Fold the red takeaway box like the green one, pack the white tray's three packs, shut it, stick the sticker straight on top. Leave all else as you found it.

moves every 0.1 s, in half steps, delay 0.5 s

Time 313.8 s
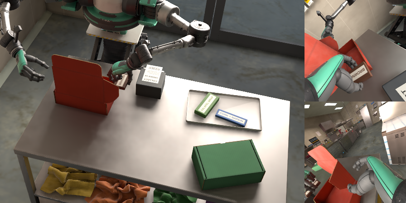C548 R399832586590543488487501401053t515513624i524581626m506581625r491540566l479540560e340816699 L476843590501600501596500472050t515488625i524423625m506423625r490458556l478459551e564807630

L391500523
L397500519
L433500513
L474500505
L500498500
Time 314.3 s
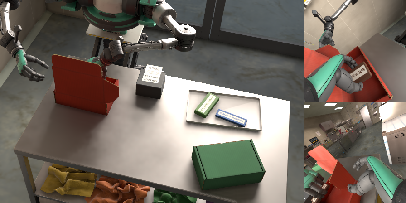C548 R399832586590543488487501401053t515513624i524581626m506581625r491540566l479540560e340816699 L448843596501600501596500473050t515488625i524423625m506423625r490458556l478459551e546805619

hold
L502498501499500502500
hold
L500518496
L499552487500498500500
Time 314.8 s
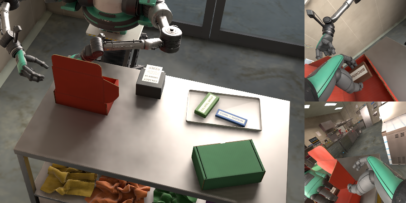C548 R399832586590543488487501401053t515513624i524581626m506581625r491540566l479540560e340816699 L434844599501600500596499473050t515488625i524423625m506423625r490458556l478459551e535804616

L499584485e497530497
L499596491
L500582496
L500556496
L500532496
